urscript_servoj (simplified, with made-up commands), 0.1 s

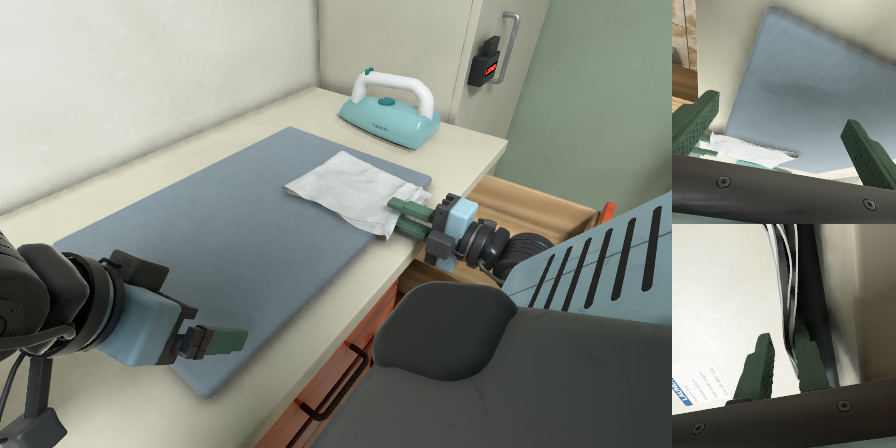R joints -31 41 42 128 -127 -5 95, 387 -504 932, 100 2 -1, -1 4 -100, 19. L joints 108 6 -74 102 -107 74 -164, 435 -153 982, 13 -55 -83, 98 22 1, 110. Torso joints 386. Head -52 40. Camera 174 -67 1299, 47 -61 -64, -79 -61 0
right: servoj([-0.5444, 0.7165, 0.7364, 2.2415, -2.2091, -0.0820, 1.6554])
right: rq_move(210)
left: servoj([1.8919, 0.1031, -1.2829, 1.7813, -1.8594, 1.2930, -2.8639])
left: rq_move(0)
set_torso([0.386])
set_head([-0.9121, 0.6930])

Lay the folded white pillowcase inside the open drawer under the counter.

right: servoj([-0.5307, 0.7135, 0.7100, 2.2291, -2.2326, -0.0897, 1.6480])
right: rq_move(225)
